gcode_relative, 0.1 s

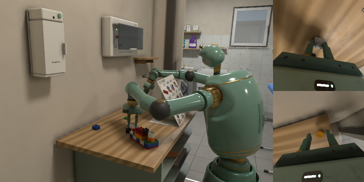R 762 -161 889, 40 4 -91, 9 -100 -1, 49. L 509 379 840, 1 0 -100, -91 -41 -1, 30. Base. Camera -151 1340 1276, 54 -82 -20, -83 -56 2

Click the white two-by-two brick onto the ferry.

T2 G91 G1 X-0.2 Y-0.1 Z5.1 A0.0 B0.0 C0.0 S20.9
